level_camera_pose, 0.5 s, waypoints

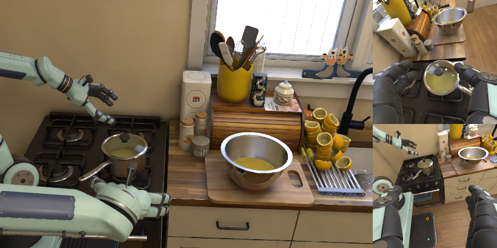R -94 677 802, 1 53 85, 97 21 -14, 152, tips 0 -92 177, 15 90 178, -15 90 178. L -234 774 1377, 76 61 23, 14 19 -97, 94, tips 0 57 177, 15 -63 178, -15 -56 178. Camera 1060, 3 51 86, 100 -6 0
R477669450501553585597521486152t500500500i500500500m500500500 L442693594576561523514519403094t500500500i500500500m500500500

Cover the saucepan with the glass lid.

L441692594576560523514519403092i500506500
